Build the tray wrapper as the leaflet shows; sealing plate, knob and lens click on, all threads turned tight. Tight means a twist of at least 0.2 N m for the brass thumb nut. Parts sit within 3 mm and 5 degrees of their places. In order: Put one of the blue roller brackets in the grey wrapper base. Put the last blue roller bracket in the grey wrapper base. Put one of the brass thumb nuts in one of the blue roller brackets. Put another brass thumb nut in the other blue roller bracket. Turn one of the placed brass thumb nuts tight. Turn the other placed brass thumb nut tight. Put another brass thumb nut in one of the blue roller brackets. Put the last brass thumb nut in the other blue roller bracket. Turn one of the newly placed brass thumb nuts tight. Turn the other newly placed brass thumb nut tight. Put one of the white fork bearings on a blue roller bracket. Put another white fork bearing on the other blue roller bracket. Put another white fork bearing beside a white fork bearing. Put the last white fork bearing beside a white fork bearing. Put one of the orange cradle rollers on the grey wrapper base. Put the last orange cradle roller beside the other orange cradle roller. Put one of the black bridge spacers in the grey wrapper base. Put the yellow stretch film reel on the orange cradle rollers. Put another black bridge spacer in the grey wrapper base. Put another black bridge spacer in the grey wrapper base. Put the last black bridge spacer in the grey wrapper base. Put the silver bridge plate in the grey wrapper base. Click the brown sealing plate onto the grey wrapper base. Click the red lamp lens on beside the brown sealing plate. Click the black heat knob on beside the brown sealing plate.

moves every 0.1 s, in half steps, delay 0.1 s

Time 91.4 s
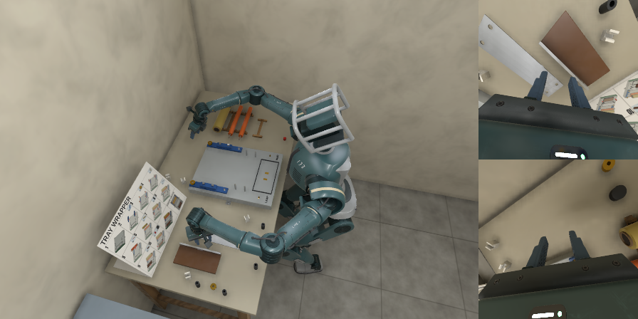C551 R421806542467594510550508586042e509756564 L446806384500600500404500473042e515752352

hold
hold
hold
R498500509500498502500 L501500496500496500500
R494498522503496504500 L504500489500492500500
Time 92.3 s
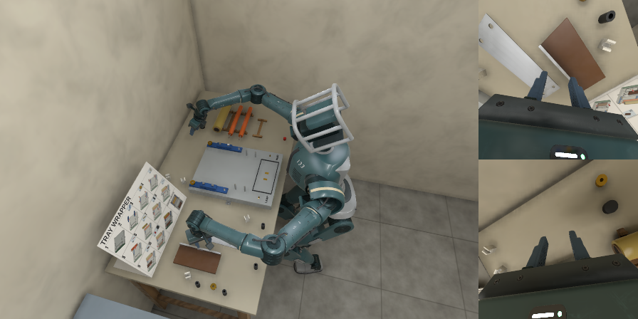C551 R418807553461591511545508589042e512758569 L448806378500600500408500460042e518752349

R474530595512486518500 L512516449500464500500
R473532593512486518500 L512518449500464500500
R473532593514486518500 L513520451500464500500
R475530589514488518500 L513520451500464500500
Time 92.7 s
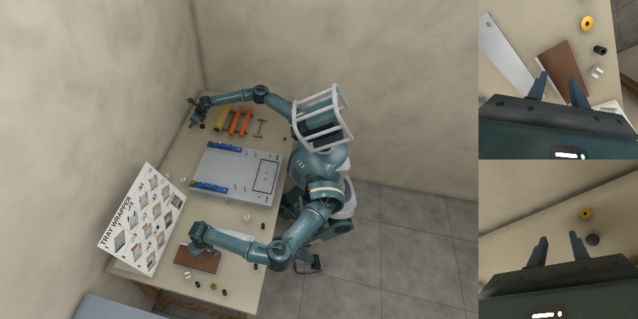C551 R412814575447583515533505594042e516764573 L451810366500600500424500435042e523754344

R480524575511490516500 L513520451500464500500
R485518560511492512500 L512522449500464500500
R489510539507496507500 L513522451500466500500
R492504522503498504500 L513522451500466500500
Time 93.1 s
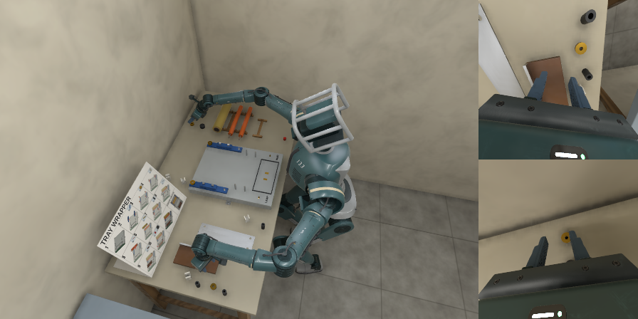C551 R409818588439578517527500596042e517768574 L453814356500600500442500419042e527757340

R498502509 L511520451500464500500
R500502502500500502500 L511520451500466500500
R500500500 L510514457500470500500
L510510467500478500500
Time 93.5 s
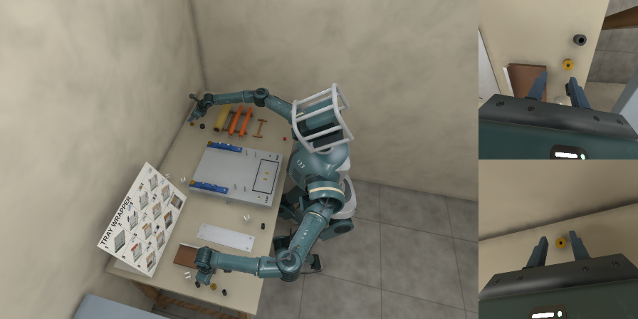C551 R408818589438576517526500596042e517769574 L456818346500600500464500407042e531759338

L506506478500486500500
L504504487498492500500e504492499
L501502496498496500500e500494500
Le500498500
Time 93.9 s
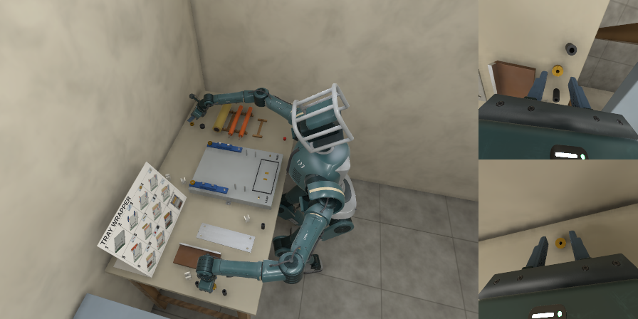C551 R408818589438576517527500596042e517769574 L457820342500600500473500404042e532758337

L500500500
hold
hold
hold
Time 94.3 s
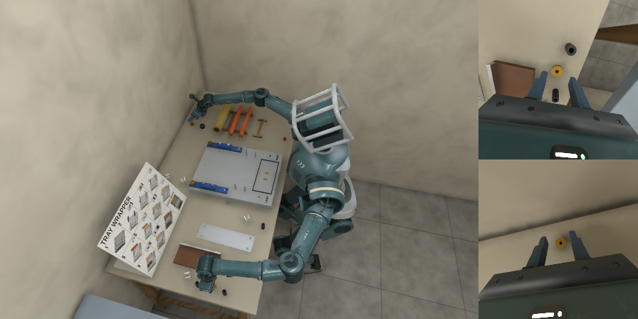C551 R408818589438576517527500596042e517769574 L457820342500600500474500404042e532758337

R500520498 L498522502
R501542496 L499542504502500500500
R502552498 L498550502
R500546498500498500474 L498542500500500500474
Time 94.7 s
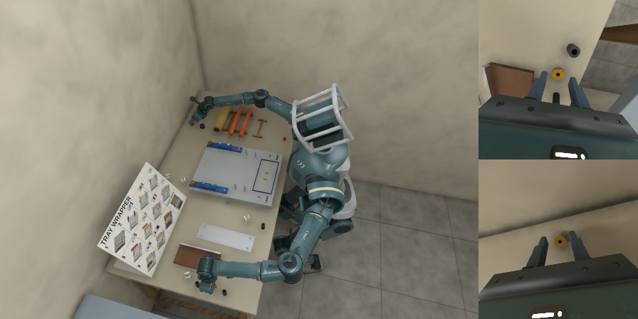C551 R408825589438576517526500596042e516772573 L456826342500600500474501404042e531761337

R500532500 L500530500
R500518500 L500518500
R500506500
hold
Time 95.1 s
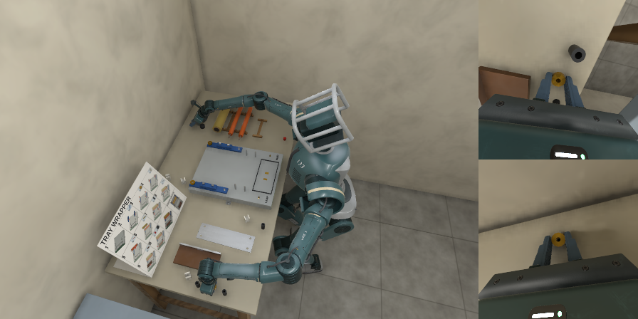C551 R408830589437576516526500597025e516774573 L456831343500600500474500404024e530762338

hold
L500502500500500500491
R500496500 L500496500
R502490500 L500488502
R504480497503496495500 L502472508500494500500
R507474495505488493500 L502460520500488500500
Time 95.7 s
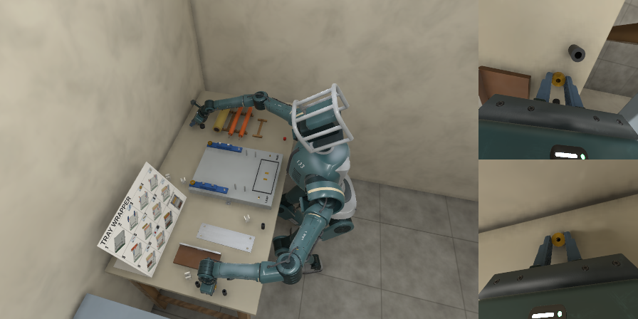C551 R408828589439577517525499597025e516773573 L457828343500600500475500403024e531761337

R515470485506480489500 L503452546500482500500
R526470479507474482500 L506452572500476500500
R533472471508468480500e511472512 L508456592500472500500
R537476468508466480500 L508462602502470500500
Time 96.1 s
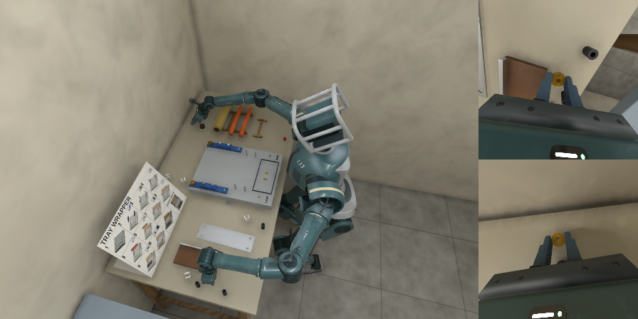C551 R412822585444582511510493599025e518768575 L457819354500600500489500401024e530757338

R538480466509466482500 L507468607502470498500
R540482466507466482500 L507472609502468500500e472476524
R542482463505464483500 L509474608500468500500
R542482465503464483500 L509476608500468500500
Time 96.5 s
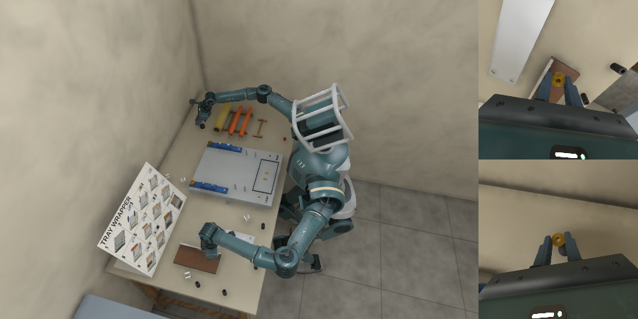C551 R421818578454589503483488598025e522765578 L459813377500600500512500401024e525753343

R542486463503464485500 L509480610502468500500
R542486463503464485500 L507484611502468500500
R542486463501464485500 L509486608502468500500
R542488463500462488500 L509488610502468500500e456478556
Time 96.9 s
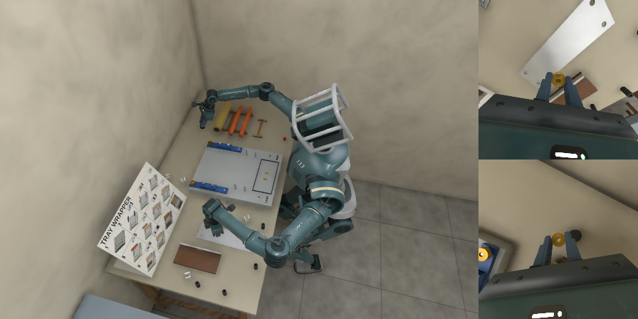C551 R431814569466594493453490588025e524763580 L461808403500600500537500407024e516749352

R542488465500462488500 L510490612500468500500e457474561
R542488465498462488500 L507490611500468500500e456480568
R542488463496462489500 L507494611502468500500e459484571
R544490463496462491500 L507498611502468500500e462484577
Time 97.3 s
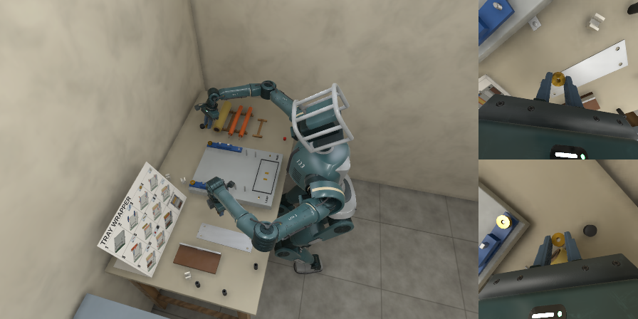C551 R440812561478596483430496571025e526762582 L463806427500600500558500418024e506744366

R544490463494462491500 L509500610500470500500
R544490463494462491500 L509502608500470500500
R542492463493462493500 L508506594502472500500
R544492463491462494500 L507508576502478502500
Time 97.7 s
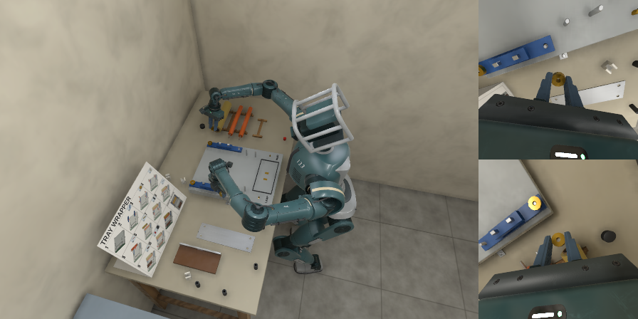C551 R448810554488596476414503551025e528762583 L465807447500600500573500431024e500742383

R544492463491462494500 L504506550500486502500
R544492465489464496500 L501504528500492500500
R544492463487464496500 L500502510
R544492463487464496500e505498503
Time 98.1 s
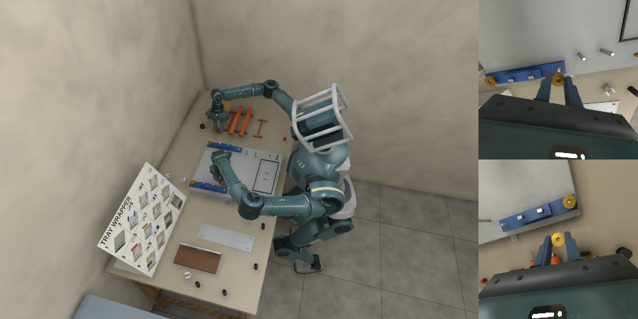C551 R459808545501594465403510522025e530763584 L465808457500600500579500439024e498743390

R544494463487462498500e505498503
R544494465485464499500e507504505
R544496463484464499500e507508505
R542496463482464502500e507508505
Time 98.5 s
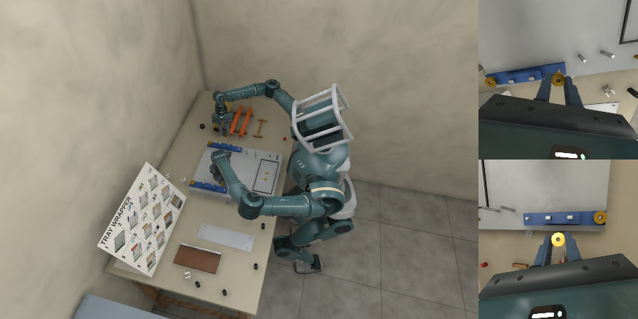C551 R468807537513589457401511494025e532764585 L465808457500600500579500439024e498743390

R544498463482466502500e505506503
R544496463480466502500
R544498463480466502500
R542500465480468502500
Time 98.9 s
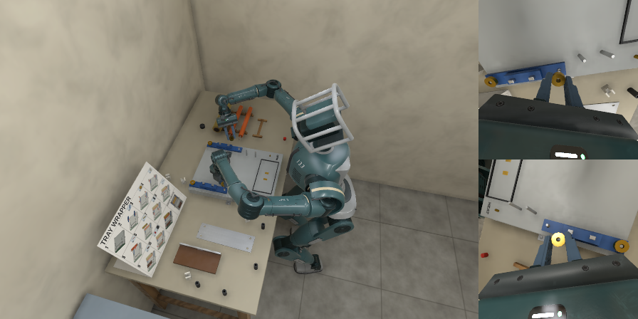C551 R477807529524583450406507467025e533765586 L465808457500600500579500439024e498743390

R537502468480472502500
R530502474482478503500
R519502484488486502500
R513502491494492501500
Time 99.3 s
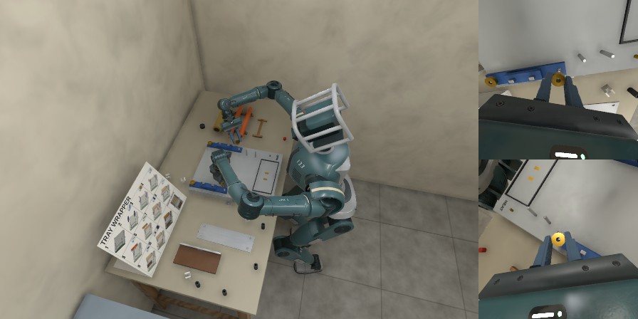C551 R483807524531577445412501452025e535767587 L465808457500600500579500439024e498743390

hold
hold
hold
hold
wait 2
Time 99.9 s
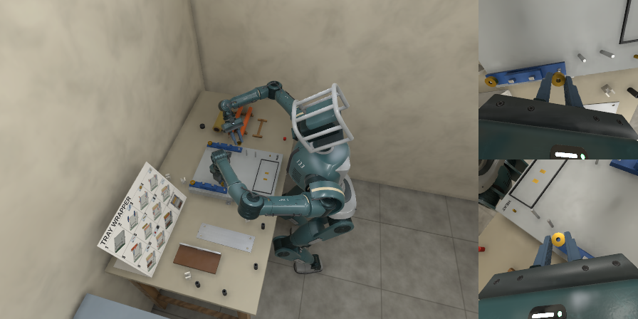C551 R484807523532577444413500450025e535768587 L465808457500600500579500439024e498743390

hold
R498514500 L502516498
R496530501502500498500 L503530495498500500500
R496534501 L501534496
R498528500 L500526498
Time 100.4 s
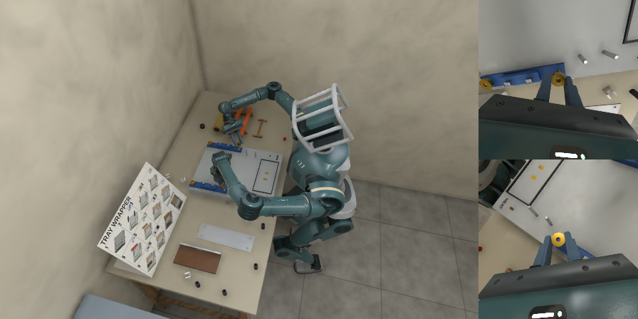C551 R484813524533577445413501450025e534769586 L466814456500600499579500439024e497745389

R500520500 L500520500
R500518500 L500516500
R500514500 L500514500
R500510500 L500512500
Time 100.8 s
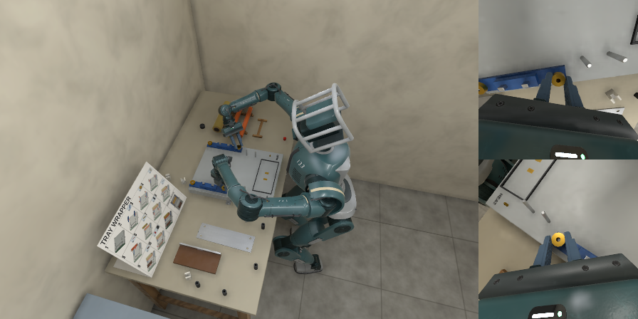C551 R484816524533577445413501450025e534770586 L466817456500600499579500439024e497747390

R500506500
R500504500
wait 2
R500502500500500500513
R500500500502500502500
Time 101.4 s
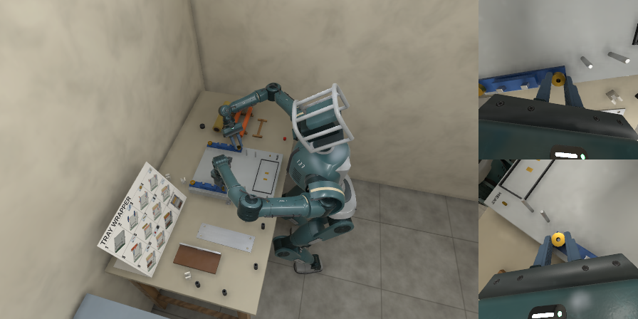C551 R484816524533577444413501450025e534770586 L466817456500600499579500439024e497747390

R500500498511500506500
R500500500521500512500
R500502500525500513500
R500502502527500515500
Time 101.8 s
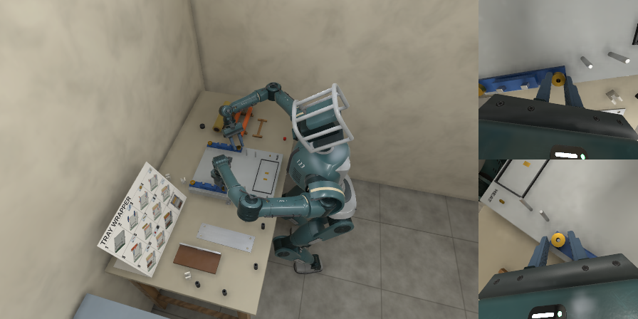C551 R484816524528584453413501450038e534769587 L466817456500600499579500439024e497747390

R498502500527500515500
R498504500525500515500e494484499
R498504500525500513500
R498502502525500515500
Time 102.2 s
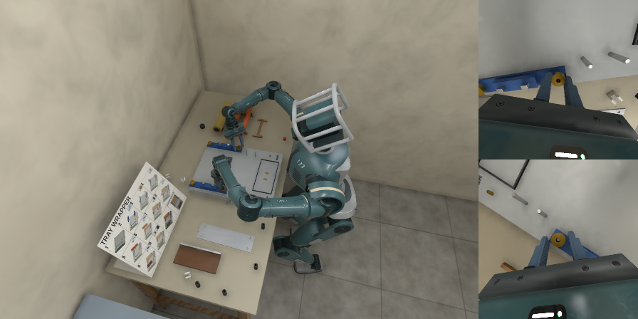C551 R484817524517595472413501450038e533766586 L466817456500600499579500439024e497747390

R500502502525500515500
R500502502527500515500
R498502502527500513500
R498502502525500513500
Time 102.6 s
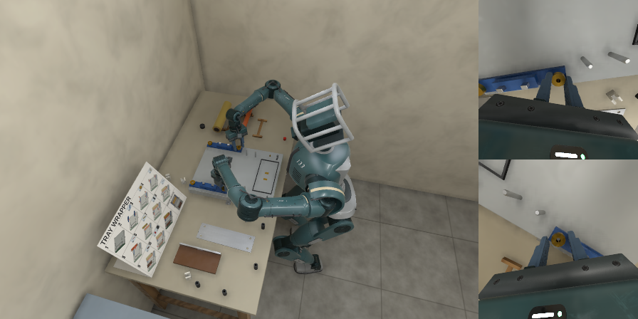C551 R484817524506599492413501451038e531764585 L466817456500600499579500439024e497747390

R498500502518500511500
R500500500509500504500
R500500500504498501500
hold
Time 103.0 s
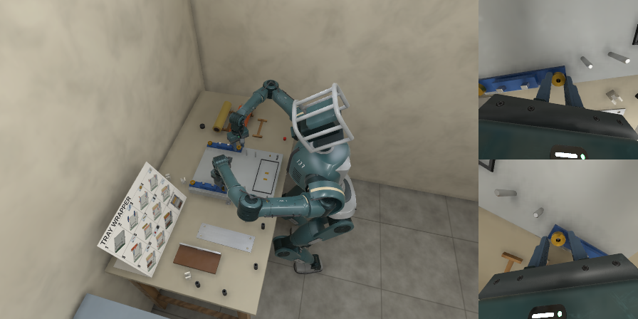C551 R483817524501600501413501451038e529763583 L466817456500600499579500439024e497747390

R500500500500500500500
hold
hold
R500502500500460500494
R500502500500420500500e502496502
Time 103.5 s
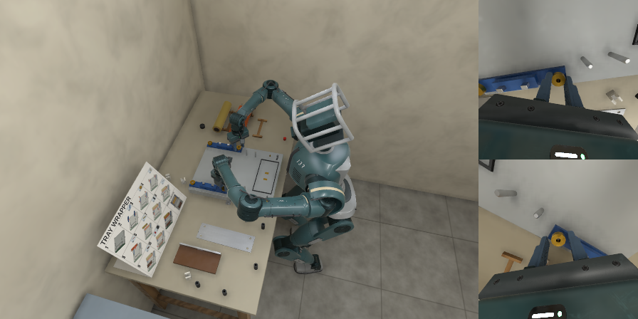C551 R484818524501600501425501434032e529763583 L466817456500600499579500439024e497747390

R498500500500404498500
R498498500500404498500
R500500500500404500500
R500502502500402500500
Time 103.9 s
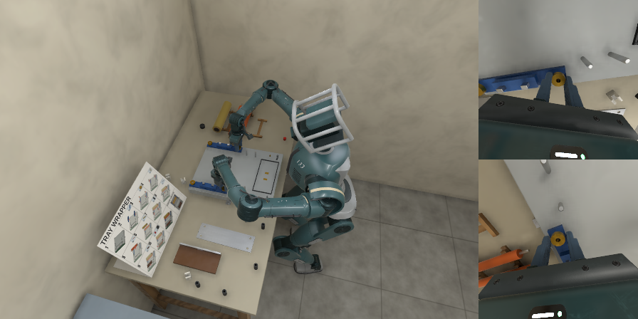C551 R483817525501600501486501401032e529763583 L466817456500600499579500439024e497747390

R500500500500402500500e500498500
R498500500500404500500
R500500500500404500500
R500502500500410500488
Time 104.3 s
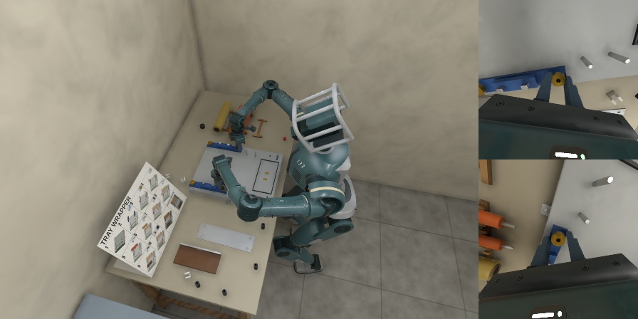C551 R483817525501600501546501411032e529764583 L466817456500600499579500439024e497747390

R500500500500444500500
R500500500500490500500 L500504500500506500500
R498500500500546500500e500496500 L500504500498540500500
R500500500500590500500 L500504500498576500500
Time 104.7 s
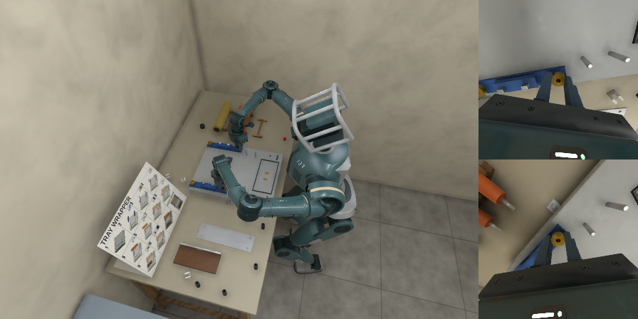C551 R483817524501600501555501417024e529764583 L466817456499600499571500430024e497747390

R500500500500608500500 L500504500498594500500
R500500500500612500500e502494502 L500504502498596498500
R500500500500612500500 L500504502498598498500
R498500500500612500500 L500504502498600500500
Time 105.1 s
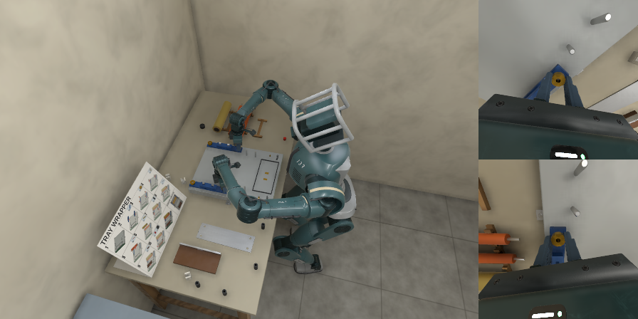C551 R483817524501600501468501405024e529763583 L466817456499600499501499400024e496750389

R498500500500612500500 L500504502500598500500
R500500500500614500500 L500504502500598500500
R500500500500614500500e502496502 L500504502498598500500
R498500500500612500500 L500504502498598500500
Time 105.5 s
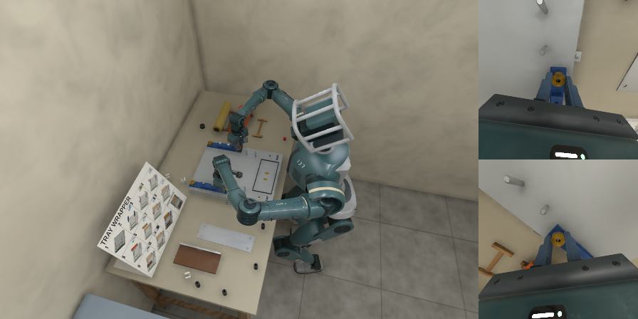C551 R483818524501600501413501451024e529763583 L466817456499600500443499418024e496752388

R498500500500612500500 L500504502498600500500
R498500500500612500500 L500504502498600500500
R498500500500614500500e500494500 L502504502498598500500e498504502
R498500500500612500500 L502504502500598500500
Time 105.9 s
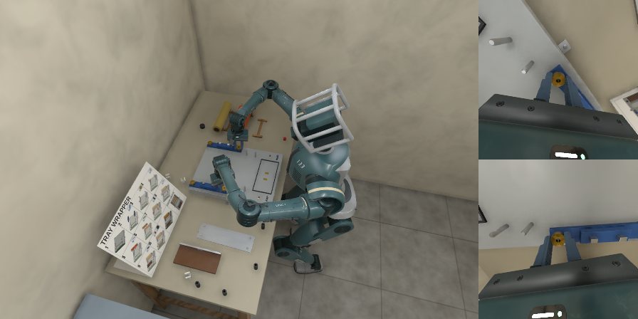C551 R483818524501600501405501531024e529763584 L466817456499600500403499476024e496754388

R498500500500612500500 L502504502500600500500
R498500500500612500500 L502504502498598498500
R498500500500614500500 L502504502498598500500
R498500500502612500500e498494498 L502504502500598500500
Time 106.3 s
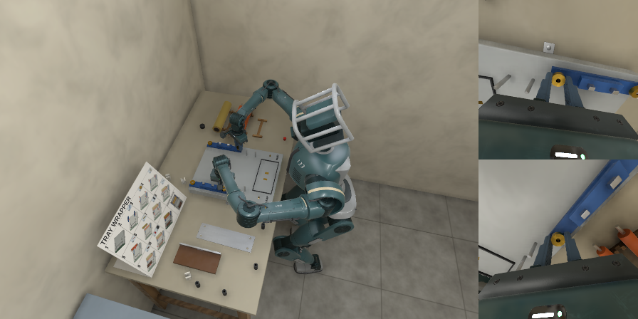C551 R483818524501600501468499595024e529763584 L466817456499600500415499553024e495756388

R498500500502612500500 L504504501500600498500
R498500500500612500500 L504504501500600498500
R498500500500614502500 L504504501500600498500
R498500500502614502500e500494498 L504504501498598498500e498502502
